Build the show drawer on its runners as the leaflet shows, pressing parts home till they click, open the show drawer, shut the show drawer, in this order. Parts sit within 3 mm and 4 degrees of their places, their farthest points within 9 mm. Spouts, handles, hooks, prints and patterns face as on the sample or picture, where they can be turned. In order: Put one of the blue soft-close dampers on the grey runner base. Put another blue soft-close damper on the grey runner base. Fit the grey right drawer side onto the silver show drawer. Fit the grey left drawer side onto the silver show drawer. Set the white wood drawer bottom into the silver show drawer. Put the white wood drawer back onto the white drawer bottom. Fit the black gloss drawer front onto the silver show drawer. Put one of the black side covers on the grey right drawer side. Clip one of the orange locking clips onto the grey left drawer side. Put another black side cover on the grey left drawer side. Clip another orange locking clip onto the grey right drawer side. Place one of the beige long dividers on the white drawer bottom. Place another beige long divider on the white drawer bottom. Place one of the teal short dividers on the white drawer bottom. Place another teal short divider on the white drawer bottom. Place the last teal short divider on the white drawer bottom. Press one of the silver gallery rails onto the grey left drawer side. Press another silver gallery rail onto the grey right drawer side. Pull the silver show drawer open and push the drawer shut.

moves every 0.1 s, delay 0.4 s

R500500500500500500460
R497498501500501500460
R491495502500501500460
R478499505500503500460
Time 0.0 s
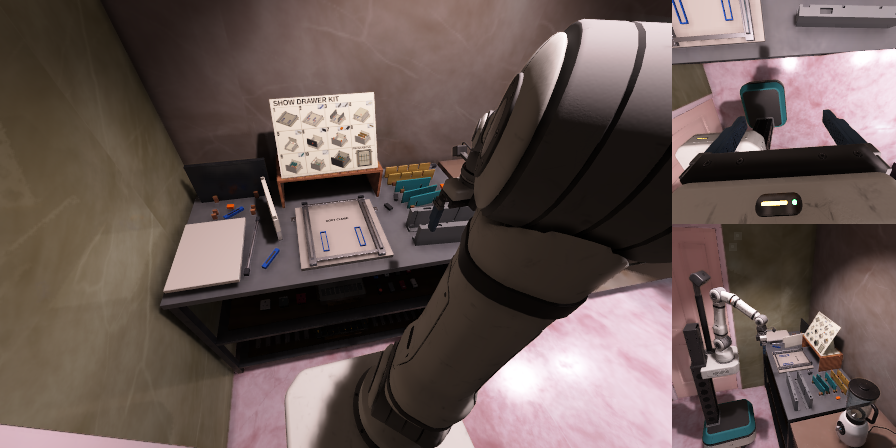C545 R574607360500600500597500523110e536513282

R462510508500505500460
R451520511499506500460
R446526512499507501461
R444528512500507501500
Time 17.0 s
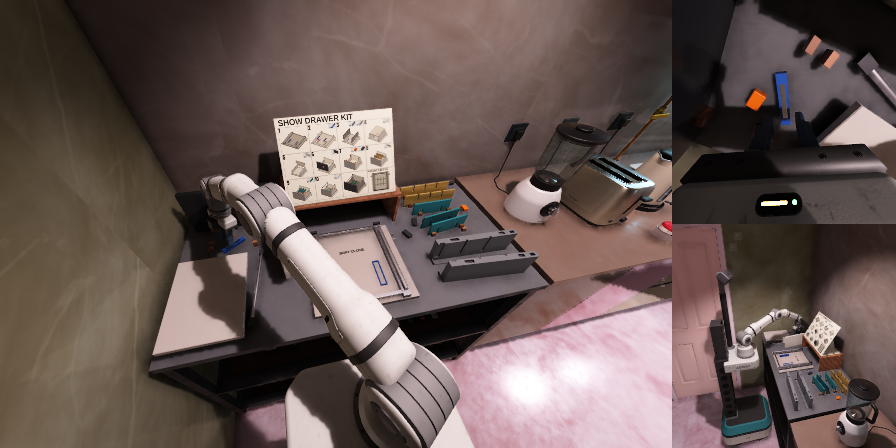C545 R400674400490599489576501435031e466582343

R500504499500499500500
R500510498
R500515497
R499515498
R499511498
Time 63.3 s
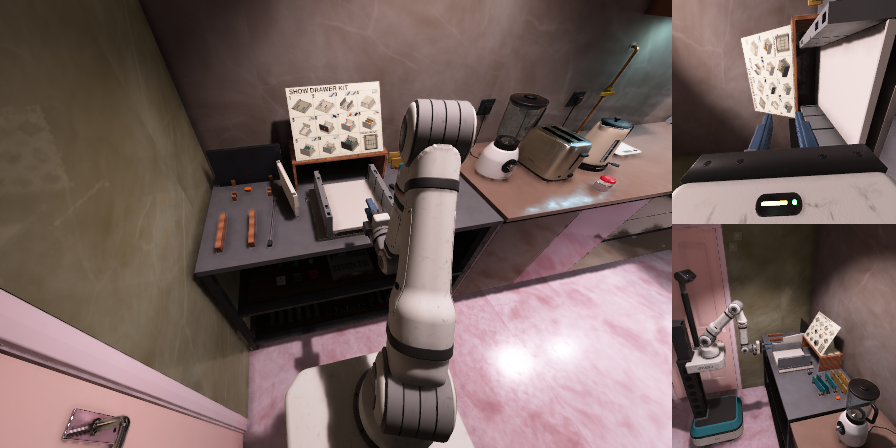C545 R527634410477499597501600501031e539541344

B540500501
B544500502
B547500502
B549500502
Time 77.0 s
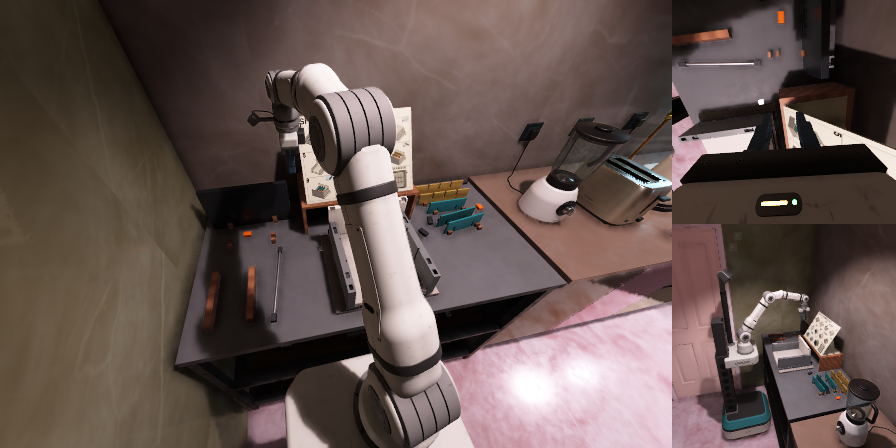C545 R459605419493600505482494598034e502537333

R453532525497497516500
R465538526497497515500
R477541524497497513500
R487533517498497508500
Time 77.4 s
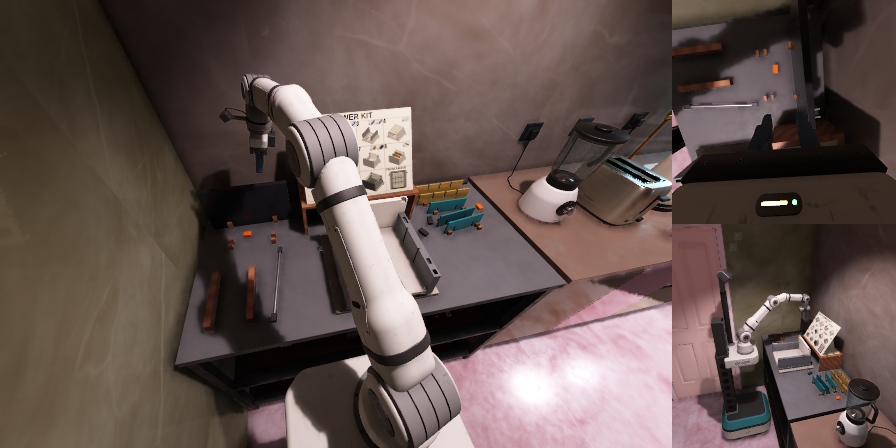C545 R433610425475597500483495598034e492553345

R493522509500499504500
R497510503500500502500
hold
hold
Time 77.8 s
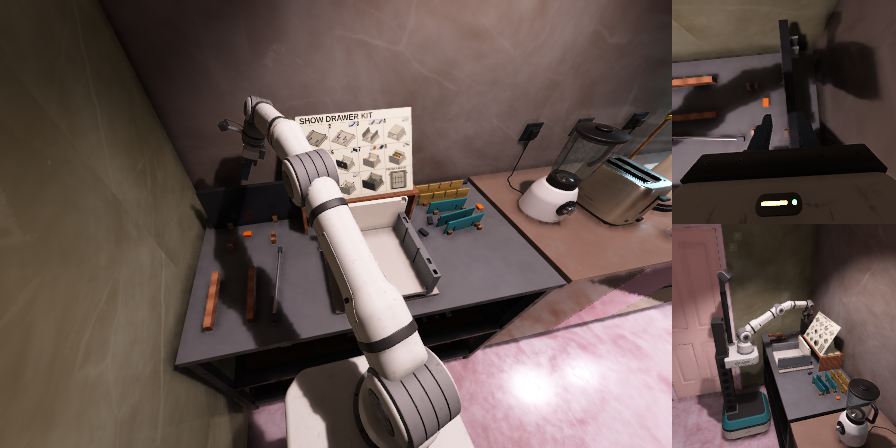C545 R419627434457590494479497598034e488575356

hold
R497506499
R494514498501500500500
R490522498
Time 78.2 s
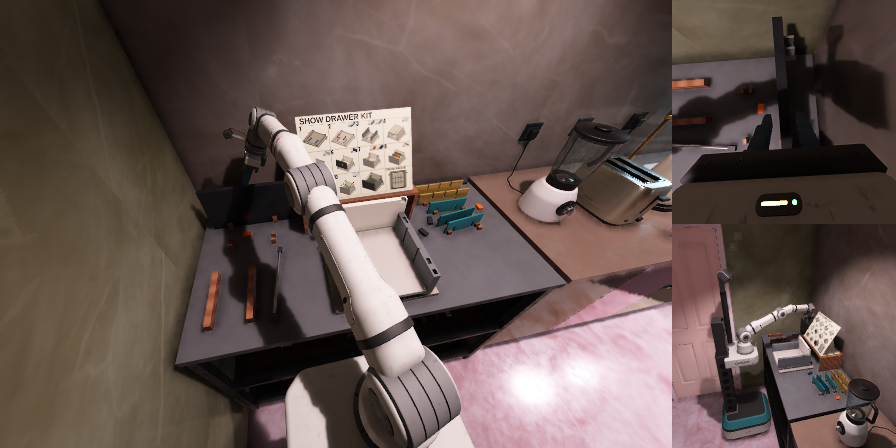C545 R417631435455589493478497598034e488577357

R488524498
R489521498
R492514499
R497506499
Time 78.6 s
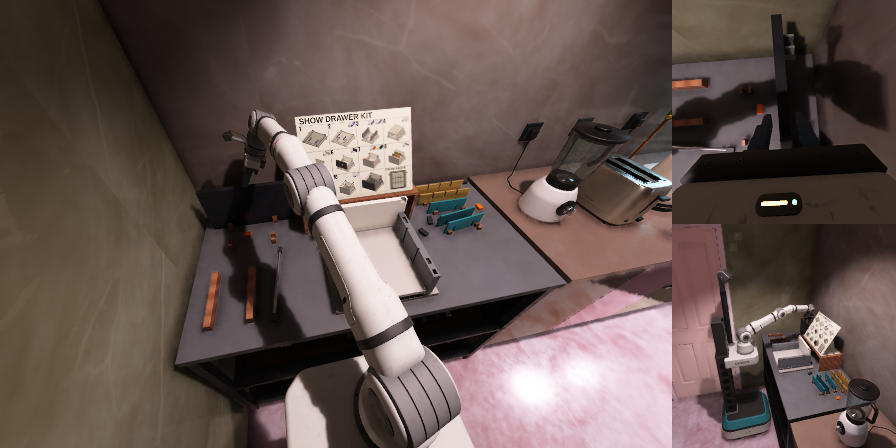C545 R416635435455589494478496598034e486578357

R500501498
R501499497
R501499497
R501500497
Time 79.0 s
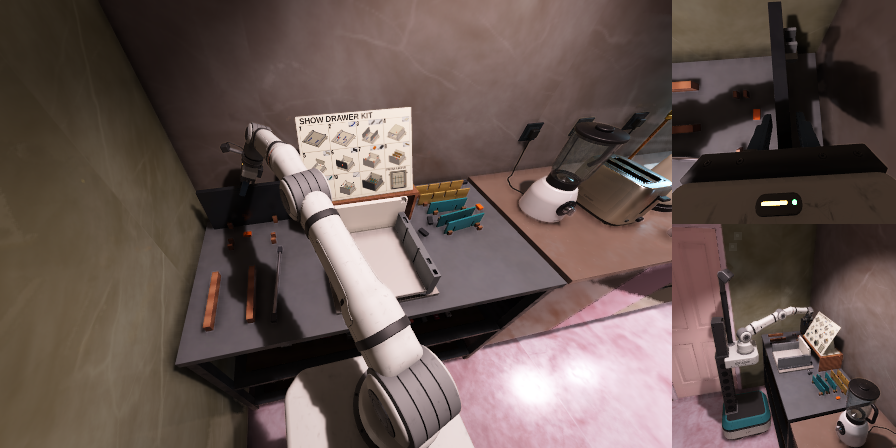C545 R412643434455589494478496597034e484582357

hold
R500499498
hold
R500499500500500500466
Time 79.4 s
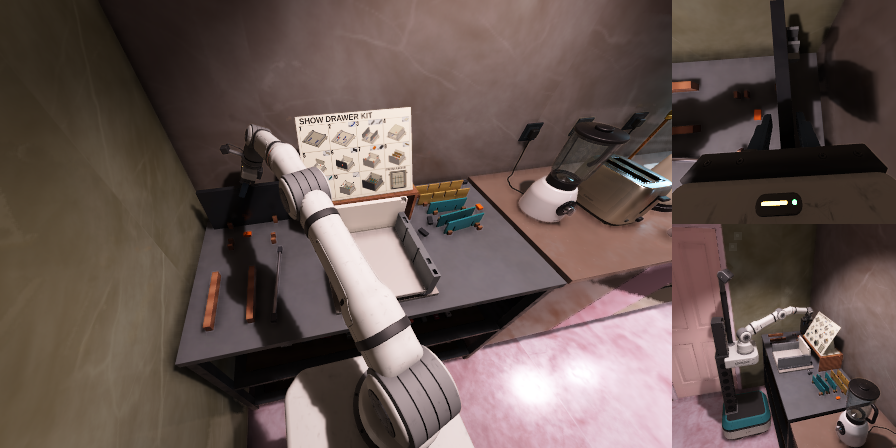C545 R412642433455589494478496598034e485579356

hold
hold
hold
hold
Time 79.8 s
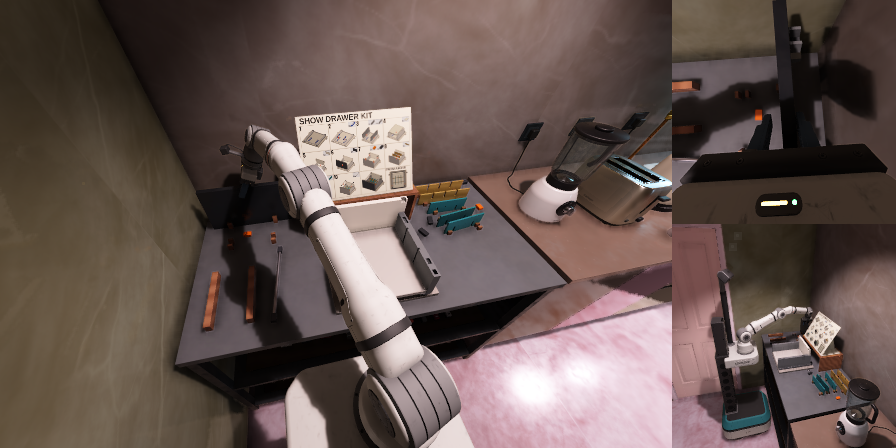C545 R412642433455589494478496598034e485579356

hold
hold
hold
R500492500
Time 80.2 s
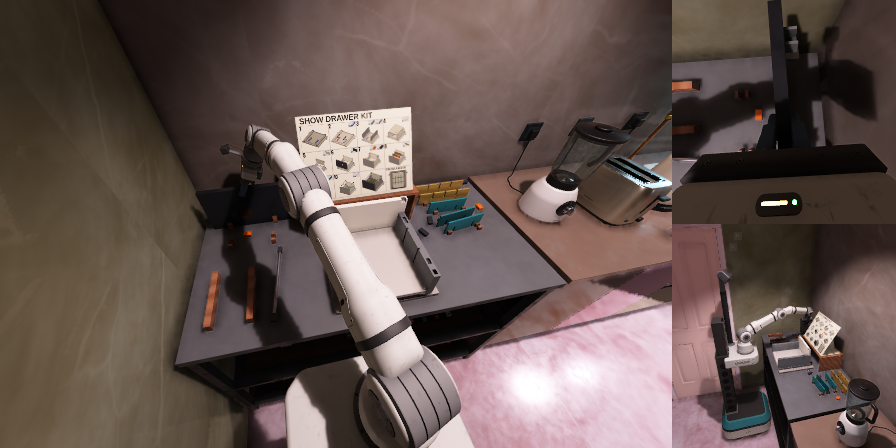C545 R412642433455589494478496598018e485579356

R500484500
R500470500
R501460497
R504457490500501501500
R507462481499502501500
